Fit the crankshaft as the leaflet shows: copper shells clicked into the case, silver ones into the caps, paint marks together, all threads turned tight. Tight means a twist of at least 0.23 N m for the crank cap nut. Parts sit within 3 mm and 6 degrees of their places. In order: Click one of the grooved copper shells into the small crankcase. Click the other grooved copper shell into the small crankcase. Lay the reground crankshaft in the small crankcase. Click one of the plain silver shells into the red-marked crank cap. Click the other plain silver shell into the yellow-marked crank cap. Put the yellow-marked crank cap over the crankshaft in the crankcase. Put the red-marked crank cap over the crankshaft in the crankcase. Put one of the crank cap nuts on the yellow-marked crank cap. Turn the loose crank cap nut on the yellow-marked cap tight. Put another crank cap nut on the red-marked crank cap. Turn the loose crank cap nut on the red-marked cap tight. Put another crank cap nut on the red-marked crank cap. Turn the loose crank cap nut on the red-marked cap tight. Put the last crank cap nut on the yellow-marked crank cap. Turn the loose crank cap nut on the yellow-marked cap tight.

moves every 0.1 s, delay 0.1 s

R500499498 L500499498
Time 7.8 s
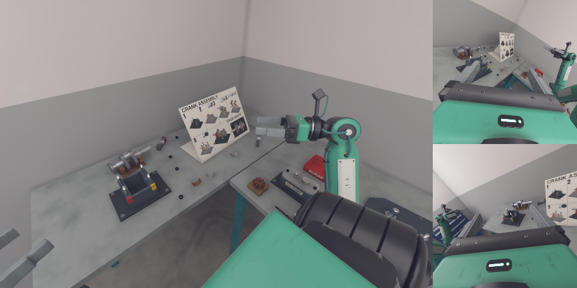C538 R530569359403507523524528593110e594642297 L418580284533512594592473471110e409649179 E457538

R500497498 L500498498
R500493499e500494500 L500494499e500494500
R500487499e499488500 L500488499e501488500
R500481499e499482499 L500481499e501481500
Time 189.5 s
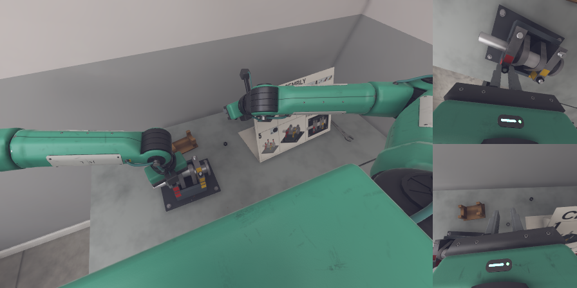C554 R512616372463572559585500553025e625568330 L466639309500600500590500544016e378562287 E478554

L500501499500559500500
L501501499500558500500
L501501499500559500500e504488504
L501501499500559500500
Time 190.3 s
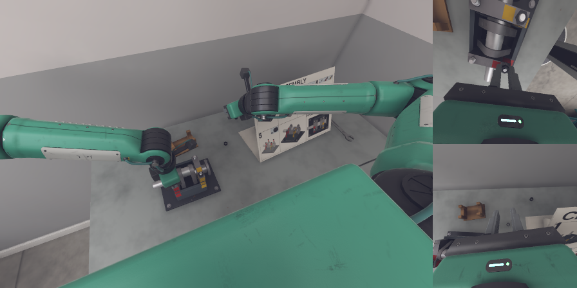C554 R512616372463572559585500553025e625567330 L465639309500600500535500406016e381552289 E478554

L502501498500559500500
L502501498500559500500
L502501498500559500500
L502501497500559500500e505491503
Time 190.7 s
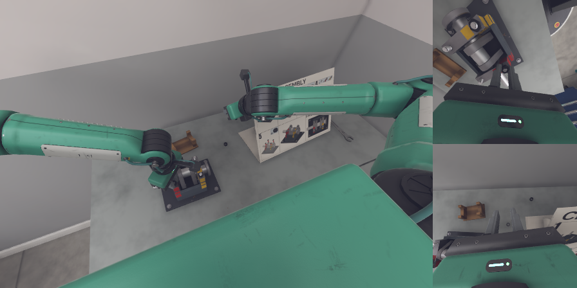C554 R512617372463572559585500553025e625568330 L465640309500600500455500411016e382548290 E478554

L502501497500559500500
L502501497500559501500
L501501497500559501500
L501501497499559500500
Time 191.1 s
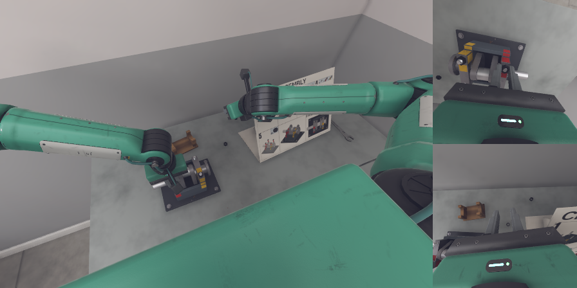C554 R512616372463572559585500553025e625568330 L465640309499600501404500473016e384544291 E478554

L501501497499559500500e504492502
L500501497499560500500
L500501497499559501500
L500501497500555501500
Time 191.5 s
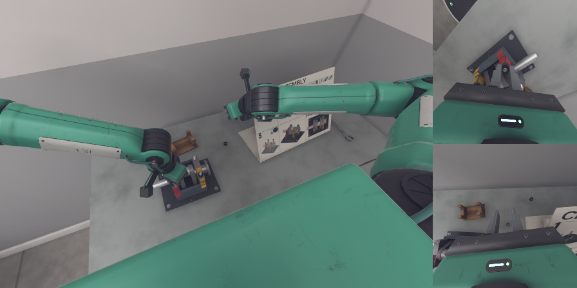C554 R512616372463572559585500553025e625567330 L465639309500600500416500554016e385541291 E478554

L500501497500536500500
hold
hold
hold
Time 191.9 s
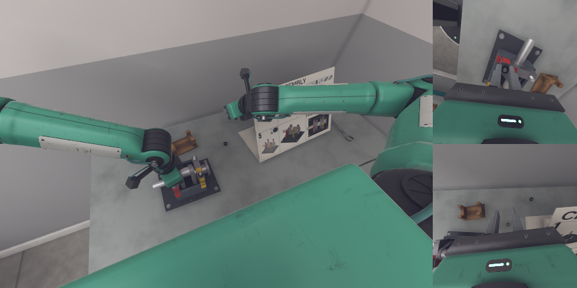C554 R512616372463572559585500553025e625567330 L465639309500600500445500583016e386539292 E478554

L499499499
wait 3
L499500498500500500510
L499500497500496500509
L500495498500476500500
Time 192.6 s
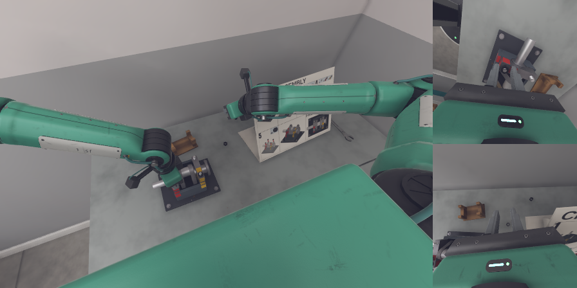C554 R512616372463572559585500553025e625567330 L465640309500600500444500583026e386539292 E478554

L500490499500454500500
L500491499500442500500e497501498
L500496498500440500500e498503499
L500499499500439500500e499506500
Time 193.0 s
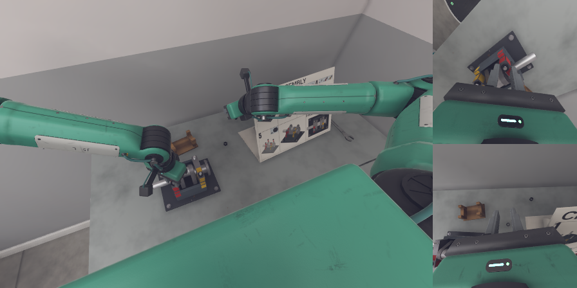C554 R512616372463572559585500553025e625567330 L465637309500600500405500533025e385540291 E478554

L499500499500439500500
L499500499501439500500
L499500498501439500500e495507498
L500499498501439499500
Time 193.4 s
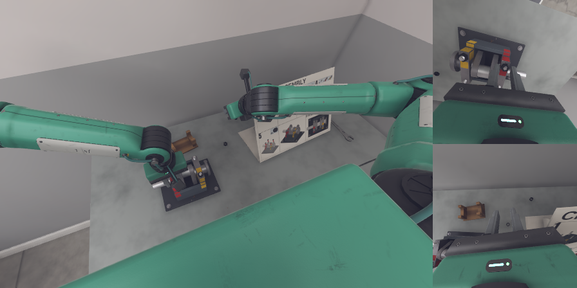C554 R512616372463572559585500553025e625568330 L465637309499600500414499448025e384543291 E478554

L500499499500439499500
L500499499500440500500e497507499
L499500499500439500500
L500499499501439500500
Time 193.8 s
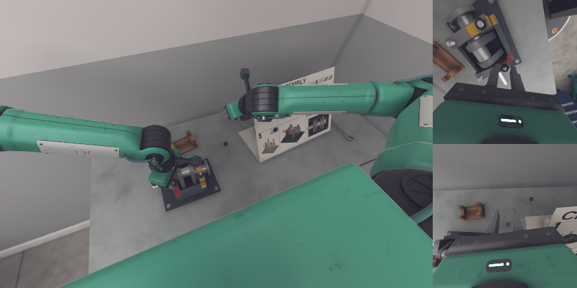C554 R512616372463572559585500553025e625567330 L466637309499600500484500401025e382546290 E478554

L499500498501439500500e496508498
L499500498500440500500
L499499498500439499500
L500499499501439500500e497511498
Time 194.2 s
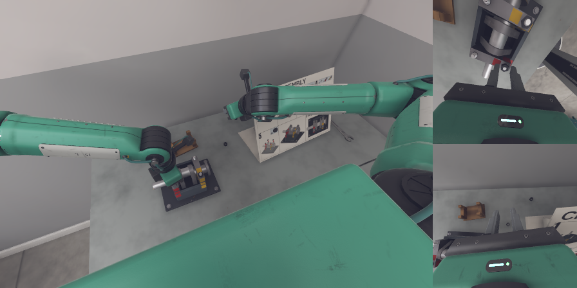C554 R512616372463572559585500553025e625568330 L465637309500600500565500424025e381550289 E478554

L500500499501439500500
L500500499500439500500e499509499
L499499498500439500500
L499499498500439500500
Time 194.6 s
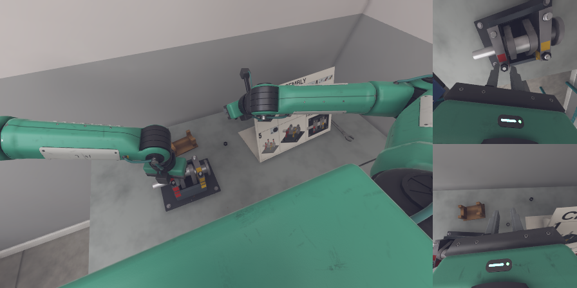C554 R512616372463572559585500553025e625567330 L466637309500600500600500502025e380553288 E478554

L499500498501439500500e497512497
L499503499501439500500
L500507499500443500500e498514498
L500506499500464500500e499509499
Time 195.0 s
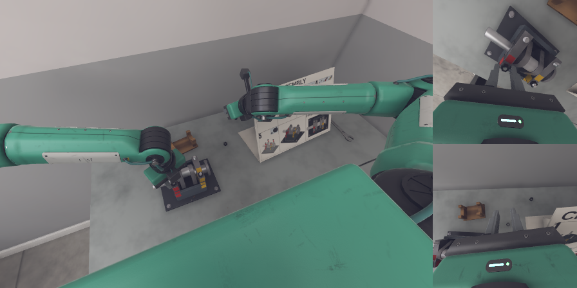C554 R512616372463572559585500553025e625567330 L465638309499600500563500577025e379559287 E478554

L500502499500485500500
hold
L500499498
L500499498500501500475
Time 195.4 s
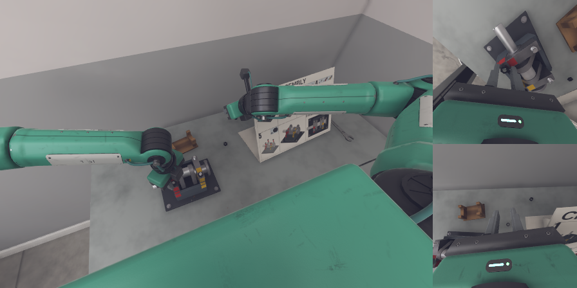C554 R512616372463572559585500553025e625567330 L465639309499600500544500590025e378561287 E478554

hold
hold
hold
L499499499500504500500
L499499499500524500500
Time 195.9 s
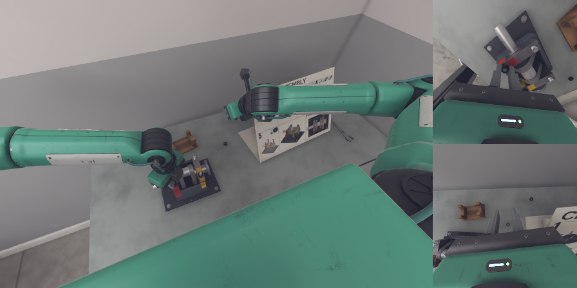C554 R512616372463572559585500553025e625568330 L466639309499600500545501589016e379561287 E478554

L499499499500546500500
L499499499500558500500e502486503
L500499499500561500500
L500499499500562500500
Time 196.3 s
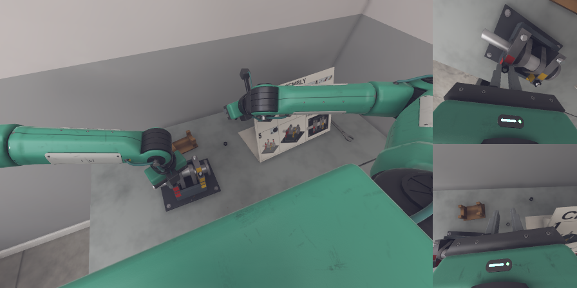C554 R512616372463572559585500553025e625568330 L466639309500600500584500554016e379558288 E478554

L500499499500561500500
L500499499500561500500e502489503
L500499499500561500500
L501499499500561500500e504488503
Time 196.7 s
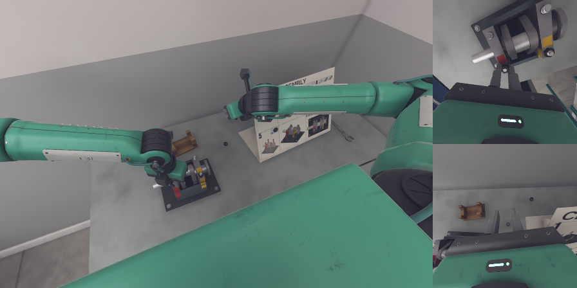C554 R512616372463572559585500553025e625568330 L465639309500600500595500470016e380553289 E478554

L501499499500561500500
L501499499500562500500
L501499499500561500500e506491503
L501499499500561501500
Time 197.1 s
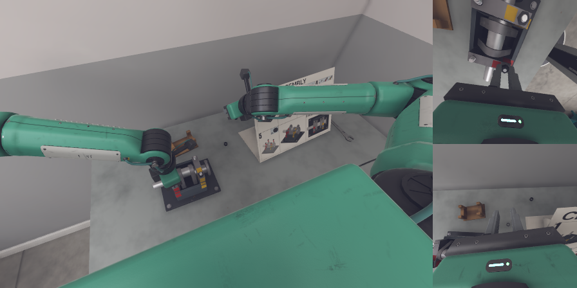C554 R512616372463572559585500553025e625568330 L465639309500600500538500407016e382549290 E478554

L501499499500561500500
L501499499500562500500e504491502
L501499498500561500500
L501499498500561500500
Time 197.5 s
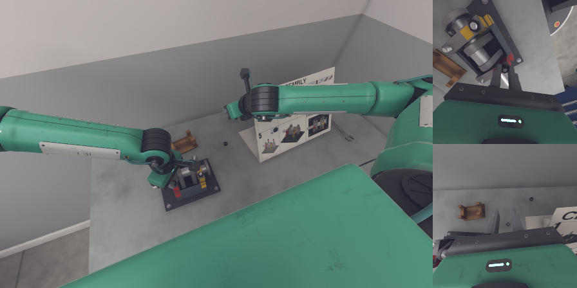C554 R512616372463572559585500553025e625567330 L465639309500600500454500411016e383545291 E478554

L501499498500561500500
L501499498500561500500e507490503
L501499498500561501500
L501499498500562501500
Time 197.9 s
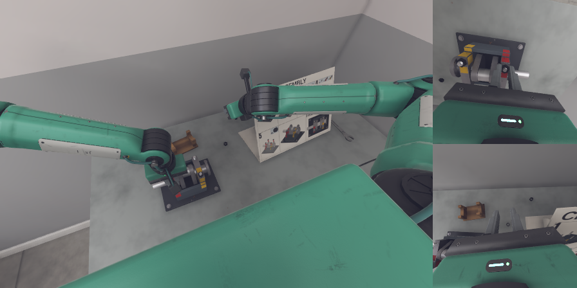C554 R512616372463572559585500553025e625567330 L465639309500600500402500478016e385541291 E478554

L501499498500562501500
L500499498500561500500
L500499498500557500500
L500499498500537501500
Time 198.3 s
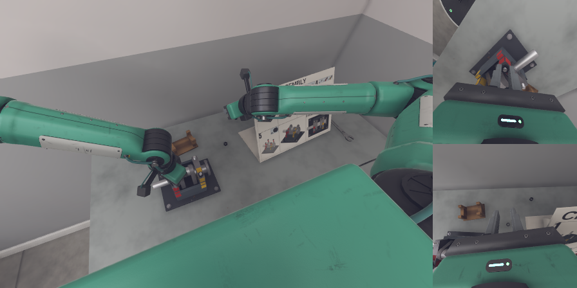C554 R512616372463572559585500553025e625567330 L466639309500600500421500561016e386539292 E478554

hold
hold
L500499498500500500500
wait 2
L500499498500499500510
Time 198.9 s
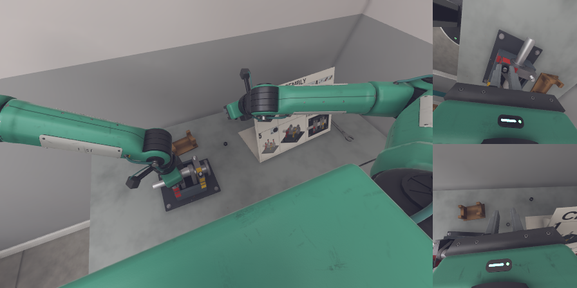C554 R512616372463572559585500553025e625567330 L466640309500600500445500584016e387538292 E478554

L500498498500495500509
L499495498500475500500e500498499
L498492498500454500500e496497497
L498493499500442500500e495501497
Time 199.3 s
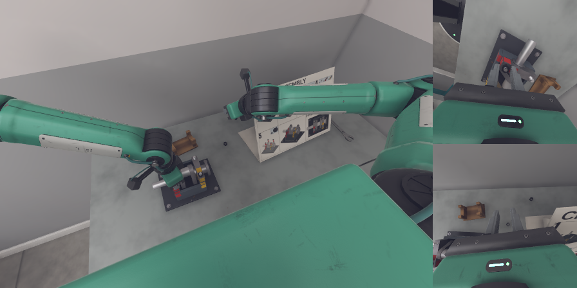C554 R512616372463572559585500553025e625567330 L466639309500600500434500575025e387538292 E478554

L499497499500440500500e497506499
L500500499500439500500
L500500499501439499500e497506499
L499500498501439499500
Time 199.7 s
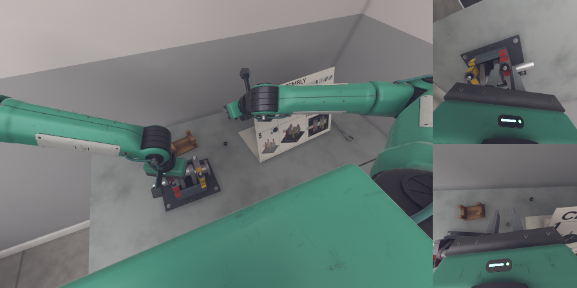C554 R512616372463572559585500553025e625567330 L465637309499600500400499501025e385539291 E478554

L499499498500439500500
L499499498500439500500e497507499
L500499499500439500500
L500500499500439500500
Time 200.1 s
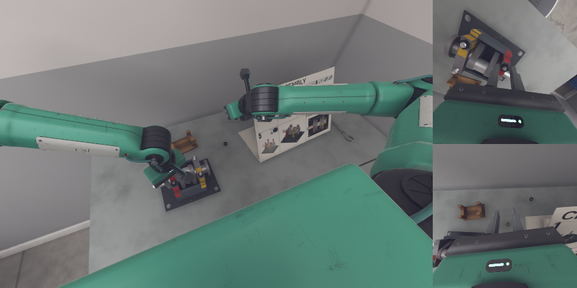C554 R512616372463572559585500553025e625568330 L465637309499600500435500424025e384542291 E478554

L500500499501439500500e497507499
L500499499501439500500
L500499498501439499500
L499499498500439499500e495509497
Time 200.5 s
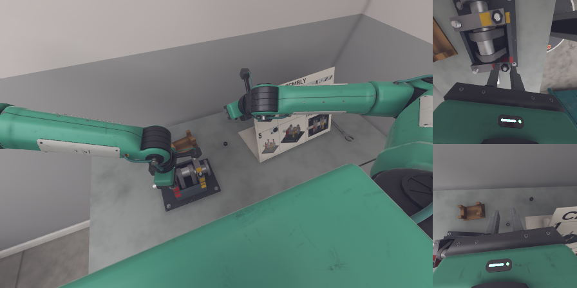C554 R512616372463572559585500553025e625567330 L465637309499600500516500401025e383544290 E478554

L499500498500439500500
L499499499500439500500
L500500499501439500500e496509498
L500499499501439500500
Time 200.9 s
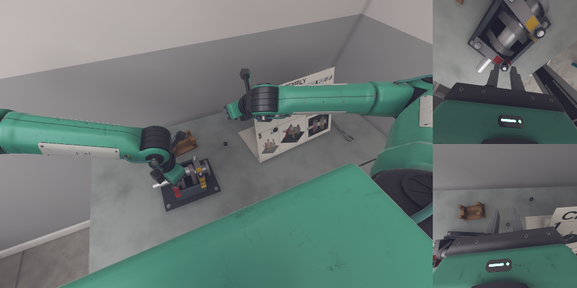C554 R512616372463572559585500553025e625568330 L465637309500600500586500449025e381549289 E478554

L500499499500439500500e498507499
L499499499500439500500
L499501498500439500500
L500504498500439500500e497514498
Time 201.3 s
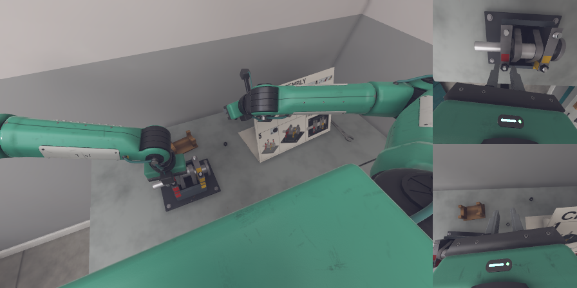C554 R512616372463572559585500553025e625568330 L465638309500600500594500534025e380552289 E478554

L500506499500442500500e500515499
L500505499500464500500e499510499
L499502499501486500500
L499500498
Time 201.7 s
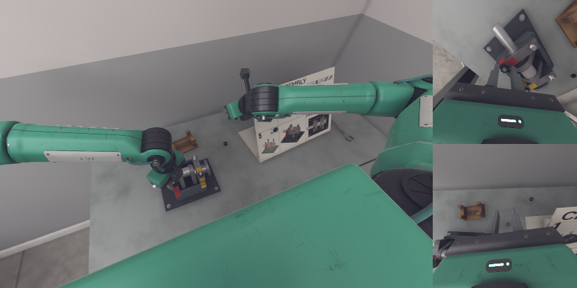C554 R512616372463572559585500553025e625567330 L466639309500600500547500588025e379557288 E478554

L499499498500500500500
hold
hold
L500499499500500500475
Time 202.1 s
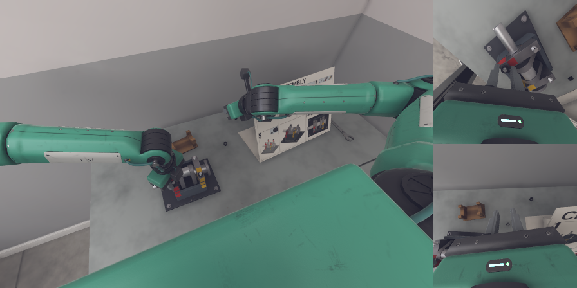C554 R512616372463572559585500553025e625567330 L465639309500600500545500589025e379557288 E478554

hold
hold
hold
L500499499500504500500
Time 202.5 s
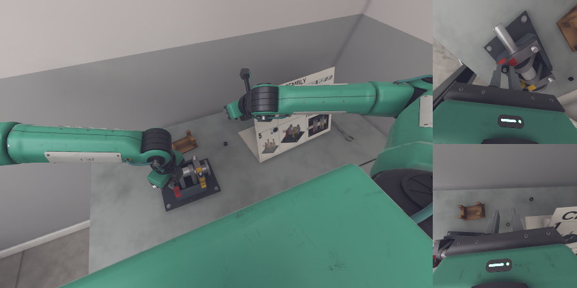C554 R512616372463572559585500553025e625567330 L466639309500600500545500589016e379557288 E478554

L500499499500524500500
L500499499500546500500e501490502
L500499499500559500500
L500499499500561500500
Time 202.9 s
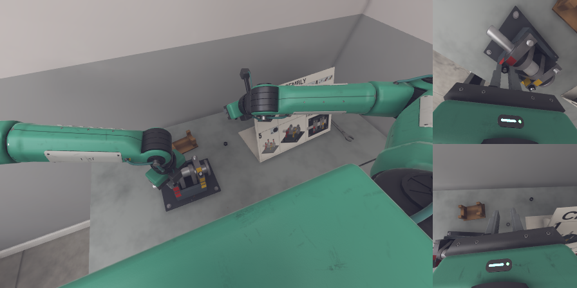C554 R512616372463572559585500553025e625567330 L466640309500600500571500570016e380556289 E478554

L500499499500561500500e502489502
L500499499500560500500
L500499499500561500500e505489503
L500499499500561500500
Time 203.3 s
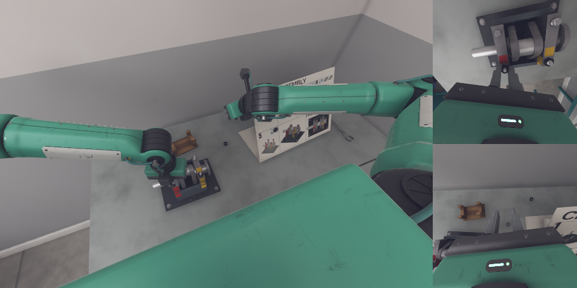C554 R512616372463572559585500553025e625567330 L465639309500600500600500491016e381551290 E478554

L500499499500561500500e505488503
L500499499500561500500
L500499499500561500500
L500499499500561500500
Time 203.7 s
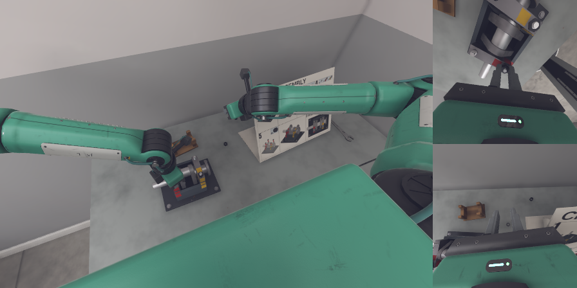C554 R512616372463572559585500553025e625568330 L465640309500600500557500418016e383547291 E478554

L500499498500561500500e504490502
L500499498500561500500
L500499498500562500500
L500499498500561500500
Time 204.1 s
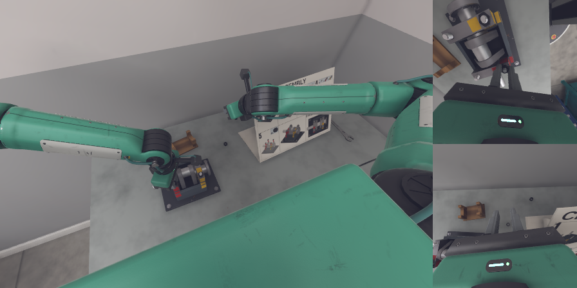C554 R512616372463572559585500553025e625568330 L465640309500600500474500403016e384543291 E478554

L500499498500561500500e505492502
L500499498500561500500
L500499498500561500500
L500499498500561500500
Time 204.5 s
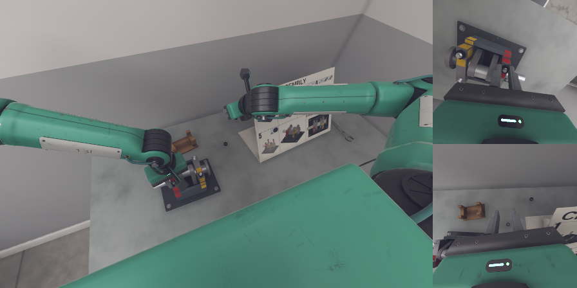C554 R512616372463572559585500553025e625567330 L465640309500600500409500458016e386540292 E478554

L500499498500561500500e506493502
L500499498500561501500
L500499498500561501500
L500499498500557500500
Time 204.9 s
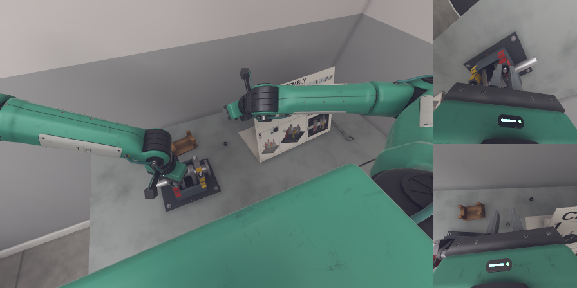C554 R512616372463572559585500553025e625567330 L465640309500600500409500543016e388537292 E478554

L500499498500537500500
hold
hold
L499499498500500500500
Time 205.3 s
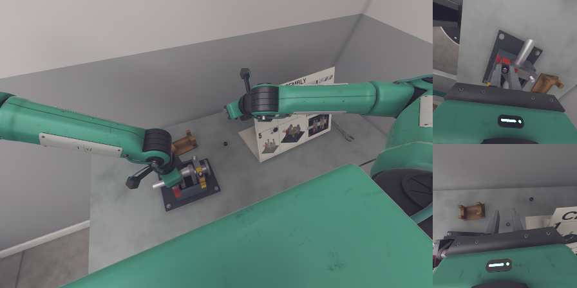C554 R512616372463572559585500553025e625567330 L465640309500600500445500583016e388536292 E478554

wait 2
L499499498500499500510
L499498498500495500509
L500495498500475500500e501497500
L500492499500454500500e500497499
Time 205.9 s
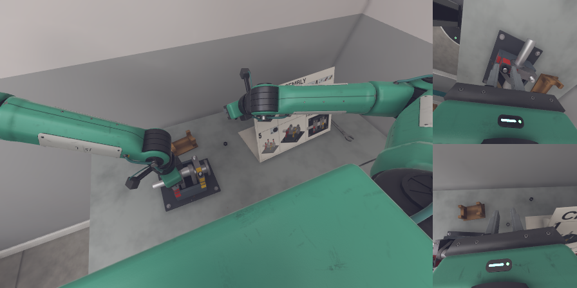C554 R512616372463572559585500553025e625567330 L465639309500600500443500582025e387536292 E478554

L500493499500442500500e499500499
L499497499500439500500
L499499499500439500500
L499500499501439500500
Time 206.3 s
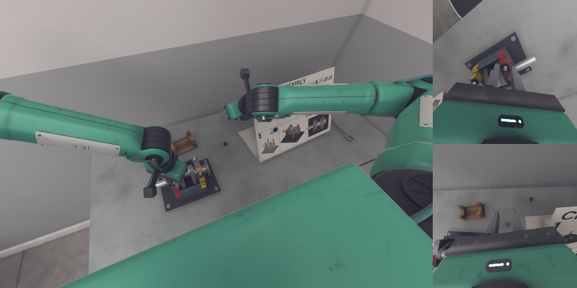C554 R512616372463572559585500553025e625568330 L465638309500600500402500522025e387536292 E478554

L499499499501439500500e497505499
L500499498500439500500
L500499499500439499500e498505499
L500500499500439499500
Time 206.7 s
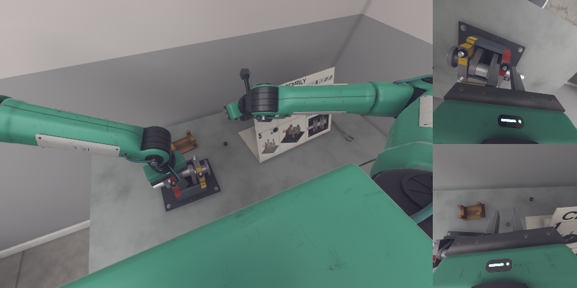C554 R512616372463572559585500553025e625568330 L465638309499600500420499440025e386539291 E478554

L499500499501439500500
L499500498500439500500e497507499
L500499498500439500500
L500499499501439500500
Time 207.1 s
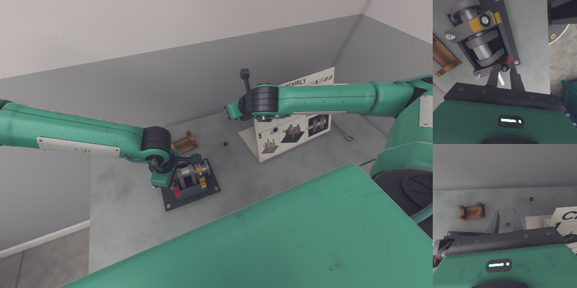C554 R512616372463572559585500553025e625568330 L465638309500600500495500400025e384541291 E478554

L500499499501439500500e498509499
L499499498500439500500
L500499499500439500500e497506499
L500500499501439500500
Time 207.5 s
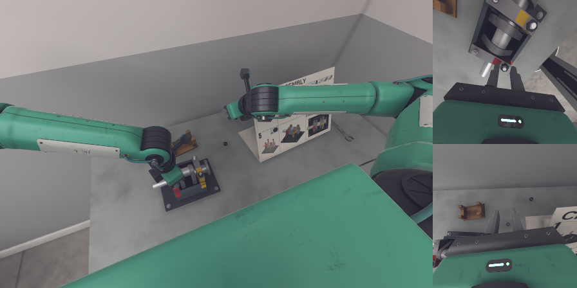C554 R512616372463572559585500553025e625567330 L465637309500600500574500432025e383544290 E478554

L500500498501439500500
L499499498500439500500e496508498
L499499499500438500500
L499500499501438500500
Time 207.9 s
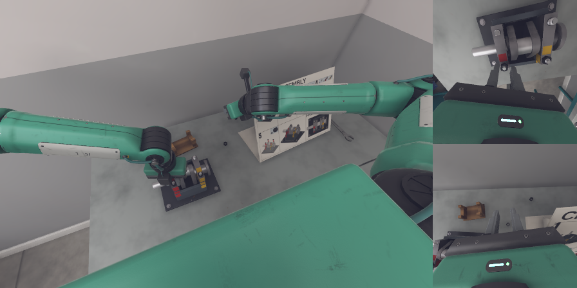C554 R512616372463572559585500553025e625567330 L466638309500600500599500512025e382548290 E478554

L500504498501439500500e496514498
L500506499500443500500e498513499
L500506499500463499500e500510499
hold
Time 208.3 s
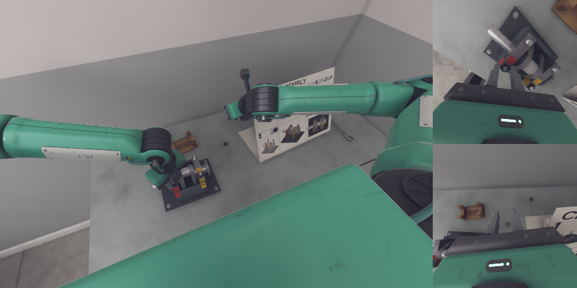C554 R512616372463572559585500553025e625567330 L466639309499600500555500583025e381552289 E478554

L499499498500498500500
hold
hold
L500500499500500500475
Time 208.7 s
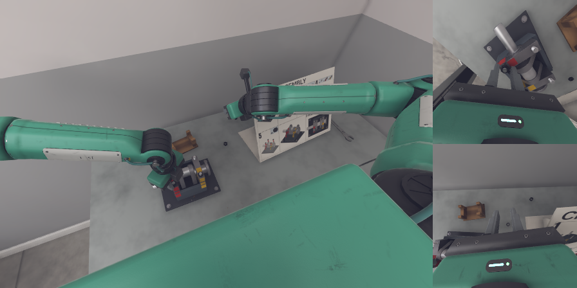C554 R512616372463572559585500553025e625567330 L465640309500600500545500590025e380553289 E478554

hold
hold
hold
L500499499501504500500
